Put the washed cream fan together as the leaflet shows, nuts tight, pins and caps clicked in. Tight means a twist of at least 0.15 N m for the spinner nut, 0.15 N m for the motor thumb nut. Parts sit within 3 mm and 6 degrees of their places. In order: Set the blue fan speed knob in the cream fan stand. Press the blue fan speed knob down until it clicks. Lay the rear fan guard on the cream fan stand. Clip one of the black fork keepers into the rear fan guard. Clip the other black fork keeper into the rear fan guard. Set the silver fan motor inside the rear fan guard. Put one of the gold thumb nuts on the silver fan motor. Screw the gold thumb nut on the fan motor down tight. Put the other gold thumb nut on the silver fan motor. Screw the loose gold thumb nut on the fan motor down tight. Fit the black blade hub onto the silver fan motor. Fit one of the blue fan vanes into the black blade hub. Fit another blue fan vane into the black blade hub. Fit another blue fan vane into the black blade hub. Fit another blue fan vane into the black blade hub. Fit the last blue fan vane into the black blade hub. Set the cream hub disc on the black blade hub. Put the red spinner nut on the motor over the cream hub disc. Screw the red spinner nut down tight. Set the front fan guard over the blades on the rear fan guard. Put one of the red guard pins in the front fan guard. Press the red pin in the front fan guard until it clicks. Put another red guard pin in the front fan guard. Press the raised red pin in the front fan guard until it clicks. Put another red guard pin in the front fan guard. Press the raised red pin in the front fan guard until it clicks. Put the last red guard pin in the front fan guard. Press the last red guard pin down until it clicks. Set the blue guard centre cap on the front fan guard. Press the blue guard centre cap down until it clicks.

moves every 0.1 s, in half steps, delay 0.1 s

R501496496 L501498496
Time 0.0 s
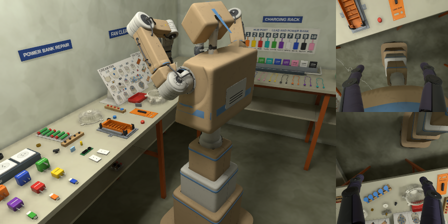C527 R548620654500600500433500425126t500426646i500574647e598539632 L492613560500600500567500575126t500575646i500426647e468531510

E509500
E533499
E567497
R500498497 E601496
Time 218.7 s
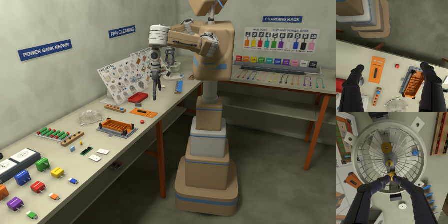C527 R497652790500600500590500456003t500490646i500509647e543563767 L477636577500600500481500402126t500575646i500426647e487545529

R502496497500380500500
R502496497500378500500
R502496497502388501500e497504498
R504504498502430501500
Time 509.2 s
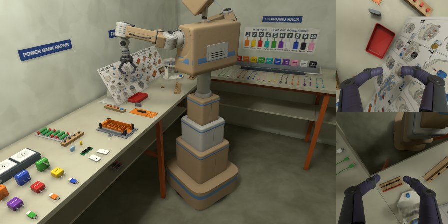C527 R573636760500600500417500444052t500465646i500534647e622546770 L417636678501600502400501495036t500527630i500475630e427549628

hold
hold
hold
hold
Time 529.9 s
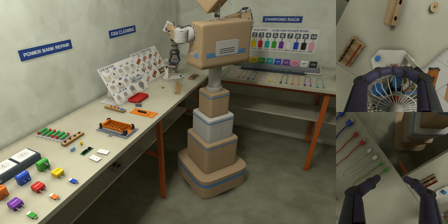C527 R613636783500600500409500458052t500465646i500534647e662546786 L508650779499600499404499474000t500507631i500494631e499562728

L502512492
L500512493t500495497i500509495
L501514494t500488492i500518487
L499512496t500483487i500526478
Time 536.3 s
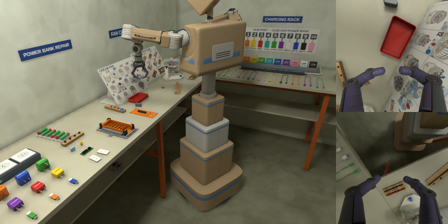C527 R581636756500600500417500445052t500465646i500534647e629546766 L438647682500600501400500504027t500522630i500478631e435554633

L432518397498476501500t500498500i500501500
L422528408498474501500t500499500e499518436
L412536415498472501500i500501500
L411538422501474502500
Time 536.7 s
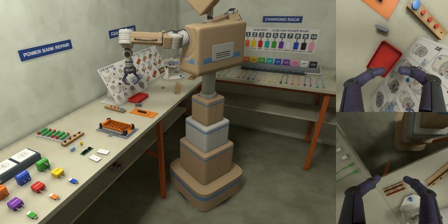C527 R581636756500600500417500445052t500465646i500534647e629546766 L422652659501600500401501483025t500521630i500479631e433558613

L411540422501474502500e502532475
L408538422499474503500e499536489
L409538423499476503500
L415536427499476503500
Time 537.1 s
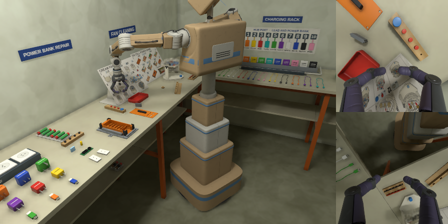C527 R581636756500600500417500445052t500465646i500534647e629546767 L405660645501600500406501467024t500521630i500480631e433564607

L428528441499480503500
L446522455500484504500
L468510475
hold
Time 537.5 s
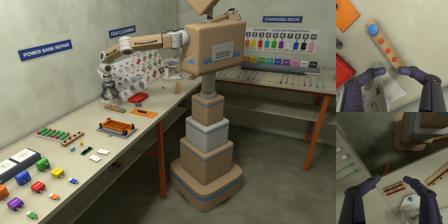C527 R581636756500600500417500445052t500465646i500534647e629546767 L388668631501600500412501453024t500521630i500480631e433570611

hold
hold
hold
hold
hold
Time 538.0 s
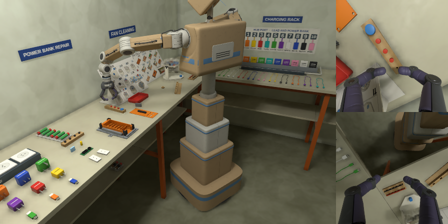C527 R581636756500600500417500445052t500465646i500534647e629546766 L387668630500600500412500453024t500521630i500480631e433570612

L506496504500498500500
hold
hold
hold
L504514500
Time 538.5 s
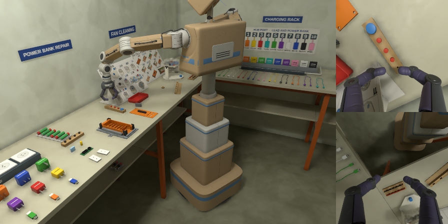C527 R581636756500600500417500445052t500465646i500534647e629546767 L388668631500600500412500452024t500521630i500480631e433570612

L505532497500502500500
L505546497
L505548497
L504540500500500500500
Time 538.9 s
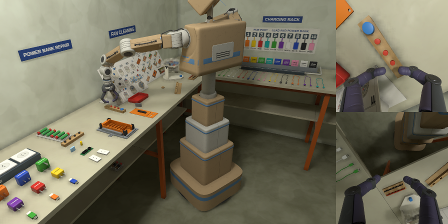C527 R581636756500600500417500445052t500465646i500534647e629546767 L388674631500600500412500453024t500521630i500480631e433574615

L504530498
L504514498
hold
hold
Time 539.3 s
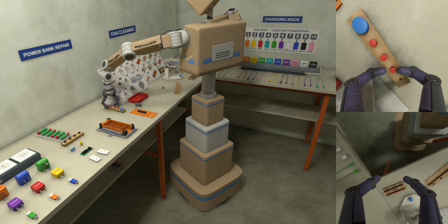C527 R581636756500600500417500445052t500465646i500534647e629546766 L388681631501600500412501453024t500521630i500480631e434580618

hold
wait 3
L502494499
hold
hold
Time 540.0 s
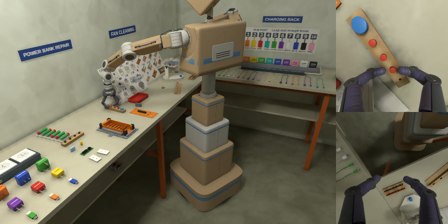C527 R581636756500600500417500445052t500465646i500534647e629546767 L388681631500600500412500453024t500521630i500480631e434580618

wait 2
L505498497
hold
L504498500
L503498501t500496500i500505500
hold
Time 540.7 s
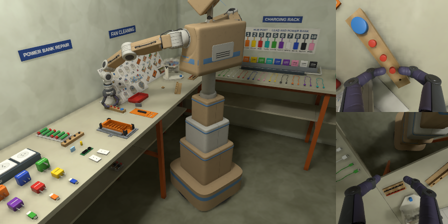C527 R581636756500600500417500445052t500465646i500534647e629546767 L388681630500600500412500453024t500521630i500480631e434580618

Lt500496500i500505500
Lt500497500i500505500
L504498498t500497500i500505500
Lt500497500i500505500
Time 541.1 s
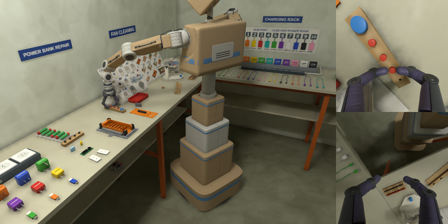C527 R581636756500600500417500445052t500465646i500534647e629546767 L388682631500600500412500453014t500516630i500485631e434580618

L504500500t500499500i500500501
Lt500500499i500502498
L504498500t500498498i500505497
hold
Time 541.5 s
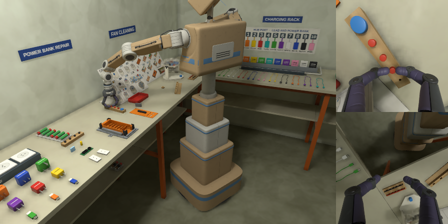C527 R581636756500600500417500445052t500465646i500534647e629546767 L388682631500600500412500453011t500515630i500488630e434581619

Lt500497499i500506498
L504498498
Lt500497499
hold
hold
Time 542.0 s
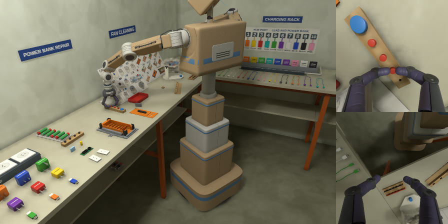C527 R581636756500600500417500445052t500465646i500534647e629546767 L388682631500600500412500453009t500515629i500489630e434581619

hold
hold
L504500500
hold
L504498498
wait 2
L504482500
L504466500
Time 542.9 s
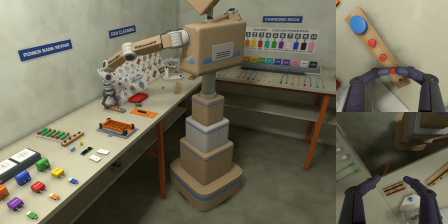C527 R581636756500600500417500445052t500465646i500534647e629546767 L388682631500600500412500453009t500515629i500489630e434581619

L504458500
L504460500
L504474500
hold
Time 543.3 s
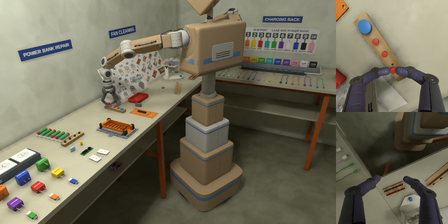C527 R581636756500600500417500445052t500465646i500534647e629546766 L388675631500600500412500453009t500515629i500489630e433575615

hold
L504496498
L504490498
L507468501500498500500
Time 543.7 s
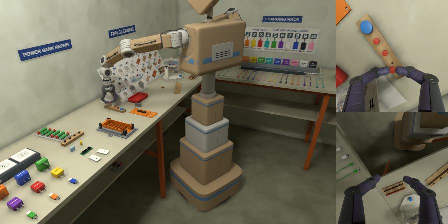C527 R581636756500600500417500445052t500465646i500534647e629546767 L388674631500600500412500453009t500515629i500489630e433575615

L513444509500494500500
L536440539500480500500
L562448571500466500500
L576460592500458500500
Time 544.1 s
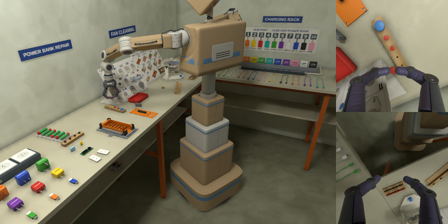C527 R581636756500600500417500445052t500465646i500534647e629546767 L392665636500600500417500445009t500515629i500489630e433569610

L581468599499454498500
L581476599501452497500e496494539
L583478598501452497500e495494551
L582476596501452497500e497492561
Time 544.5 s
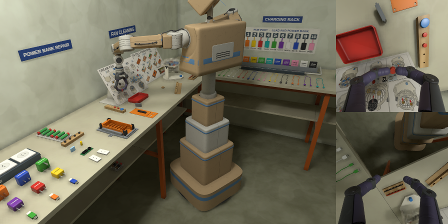C527 R581636756500600500417500445052t500465646i500534647e629546766 L408659656500600500439500420009t500515629i500489630e433567613

L578476592501456497500e498490567
L563482574500464500500e501486564
L548486555500472500500
L526490528502484499500
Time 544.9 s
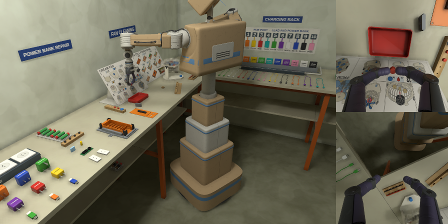C527 R581636756500600500417500445052t500465646i500534647e629546766 L422655674499600500465499406009t500515629i500489630e433564624

hold
L504498498
hold
B500499499
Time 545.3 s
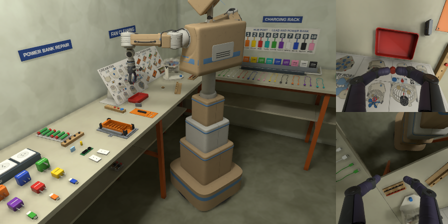C527 R581636756500600500417500445052t500465646i500534647e629546766 L425655676500600500469500405009t500515629i500489630e433564627

B504494494
B511485485
B519473475
B525463466
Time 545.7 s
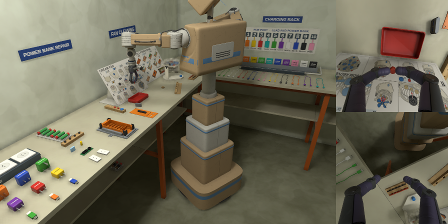C527 R585636760500600501415501447052t500465646i500534647e633546769 L427655684500600501466501406009t500515629i500489630e434564633

B531454457
B534449452
B535447450
B534447451
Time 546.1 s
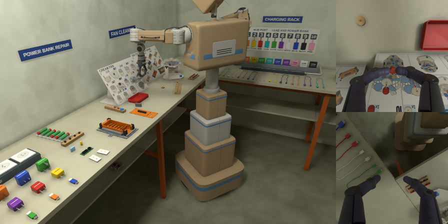C527 R609636779500600500409500459052t500465646i500534647e655546780 L442655724500600500455500411009t500515629i500489630e441564669

B532451454
B528457460
B523466468
B516477479
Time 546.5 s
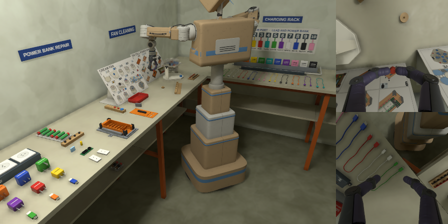C527 R631636792500600500405500469052t500465646i500534647e680545789 L459655756500600500445500417009t500515629i500489630e454564706

B508489490
hold
hold
hold
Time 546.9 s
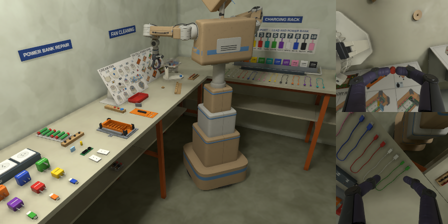C527 R639636796500600500404500472052t500465646i500534647e687545792 L465655766500600500442500419009t500515629i500489630e459564717

L504496504
hold
hold
hold
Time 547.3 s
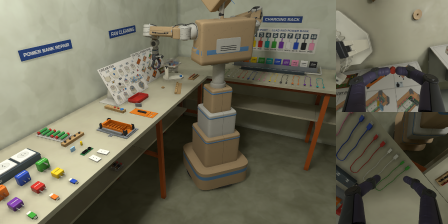C527 R639636796500600500404500473052t500465646i500534647e688546791 L465655767500600500442500419009t500515629i500489630e459564718

hold
hold
hold
L517478509500494500500e505482514
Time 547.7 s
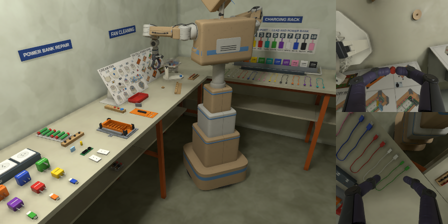C527 R639636796500600500404500473052t500465646i500534647e688546791 L465655767500600500442500419009t500515629i500489630e459564717

L533456518500486500500e516460526
L550432530500480500500e525444539
L559420535499476501500e535440547
L572416546500470500500e546436556
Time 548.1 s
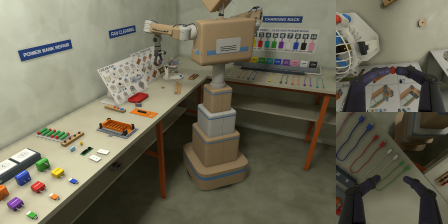C527 R639636796500600500404500473052t500465646i500534647e688546791 L472645772500600501451501413009t500515629i500489630e461557721

L576430547499466499500e556440558
L588448558499462499500e565456568
L595476562499458499500e573484577
L601498565499456499500e579504580
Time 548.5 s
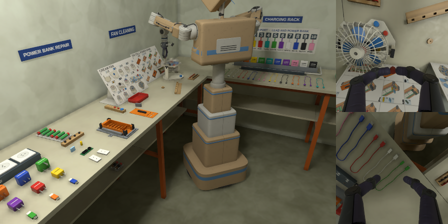C527 R639636796500600500404500473052t500465646i500534647e687546791 L486633781500600500470500405009t500515629i500489630e471545732

L601508565500456500500e590506578
L599510564500456500500e596512572
L598514562500456500500
L589524559501460499500
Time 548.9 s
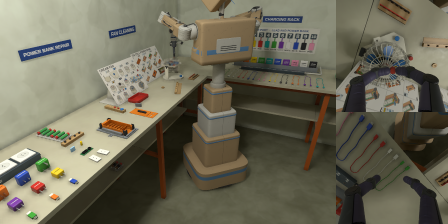C527 R639636796500600500404500472052t500465646i500534647e687546791 L509635797500600498506498400009t500515629i500489630e489546747

L577538551501466499500
L545546529503478500500
L517548509
L497530497
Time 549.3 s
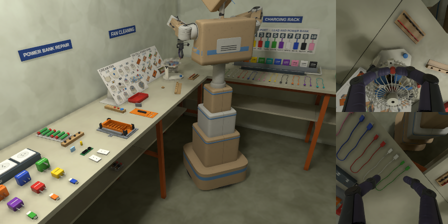C527 R639636796500600500404500472052t500465646i500534647e687546791 L522642806500600498526498403009t500515629i500489630e507554757

hold
hold
hold
hold
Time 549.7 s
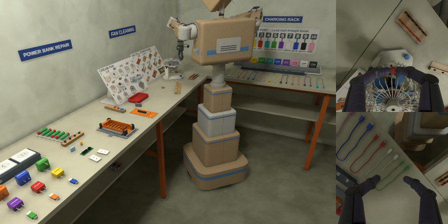C527 R639636796500600500404500472052t500465646i500534647e688546791 L522646806500600499526499403009t500515629i500489630e507557757

hold
L497498494
L495500494
hold
hold
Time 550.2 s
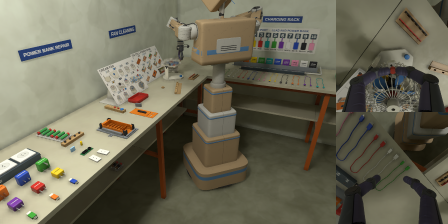C527 R639636796500600500404500473052t500465646i500534647e688546791 L522646806500600499526499403009t500515629i500489630e506557757

hold
L496504498499500499500
L490512501
hold
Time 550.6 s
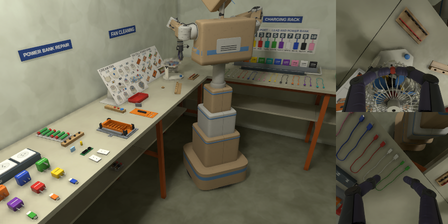C527 R639636796500600500404500473052t500465646i500534647e688546791 L521647806501600498526498403009t500515629i500489630e506558757

hold
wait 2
L499498496
L500500494
L500502494
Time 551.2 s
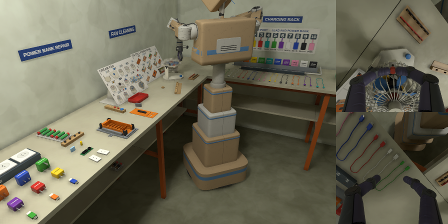C527 R639636796500600500404500472052t500465646i500534647e688546791 L521648806501600498526498403009t500515629i500489630e507559758

L499502493
L497502494
L499502496
L499504496
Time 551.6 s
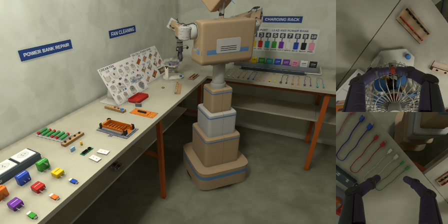C527 R639636796500600500404500473052t500465646i500534647e688546791 L521649806501600498526498403009t500515629i500489630e507559757

L500506494
hold
L500500494
L500502494
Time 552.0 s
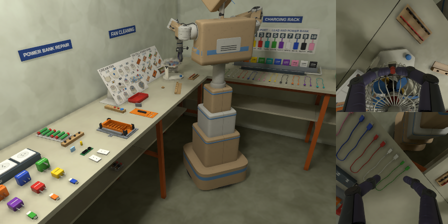C527 R639636796500600500404500473052t500465646i500534647e688546791 L521650806501600498526498403009t500515629i500489630e507560758

L500504494
L499506496
L499506496
hold
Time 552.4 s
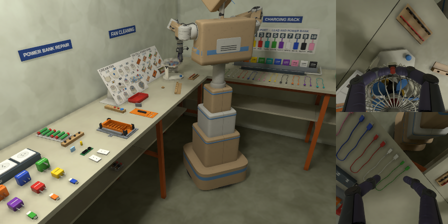C527 R639636796500600500404500473052t500465646i500534647e688546791 L521651806501600498526498403009t500515629i500489630e507561758

hold
hold
Lt500498500i500503499
Lt500501500i500501500
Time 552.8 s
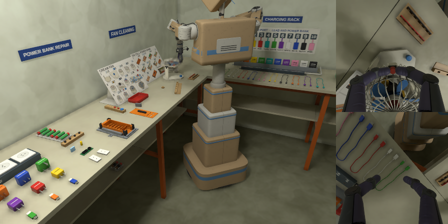C527 R639636796500600500404500473052t500465646i500534647e688546791 L521652806501600498526498403009t500515629i500489630e507561758

Lt500502500i500498500
Lt500503500i500497500
hold
Lt500502500i500498500
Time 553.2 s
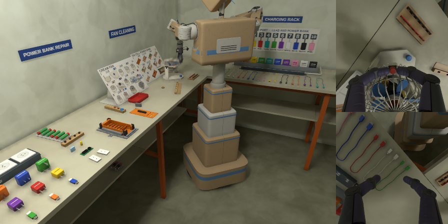C527 R639636796500600500404500473052t500465646i500534647e688546791 L521652806501600498526498403013t500517630i500487630e507561758

Lt500499500i500497500
Lt500499500
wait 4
L499494496
L499488496
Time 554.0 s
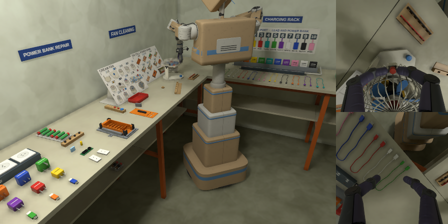C527 R639636796500600500404500473052t500465646i500534647e688546791 L521652806501600498526498403017t500517630i500484630e507561758

L499484496
L499484496
L500488494t500495500i500505500
L500492492
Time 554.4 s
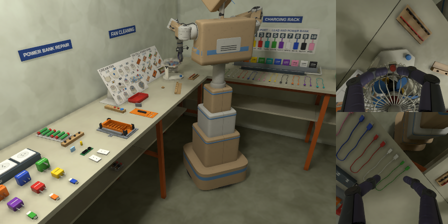C527 R639636796500600500404500473052t500465646i500534647e688546791 L521650806501600498526498403017t500517630i500484630e507560758

L502496490
L502498490t500497500i500505500
L502498490t500497500i500505500
hold
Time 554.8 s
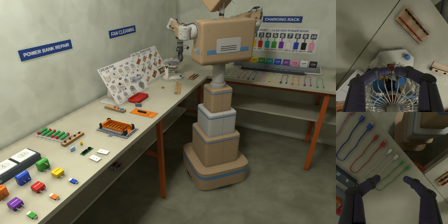C527 R639636796500600500404500473052t500465646i500534647e688546791 L522649805501600498526498403006t500512630i500489630e506559757

Lt500497500i500505500
Lt500496500i500504500
hold
L499500496t500496500
L500504494t500500499i500503498
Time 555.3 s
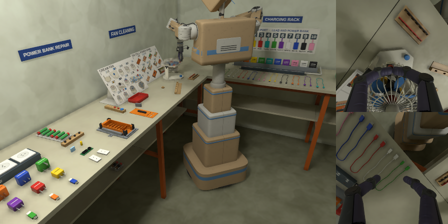C527 R639636796500600500404500473052t500465646i500534647e688546791 L522649805501600498526498403000t500508630i500494631e506559757

L500506494t500499499i500504498
L500508494i500505498
L500508494t500498499i500504498
L500508494
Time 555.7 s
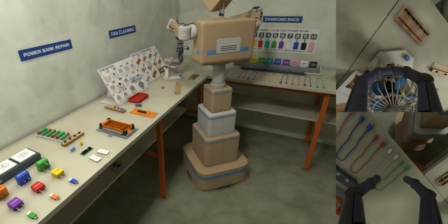C527 R639636796500600500404500473052t500465646i500534647e688546791 L522651805501600498526498403000t500508630i500495630e506560757

L500508494t500495497i500508496
Lt500489492i500517488
Lt500483487i500525479
L500506494t500483487i500526479
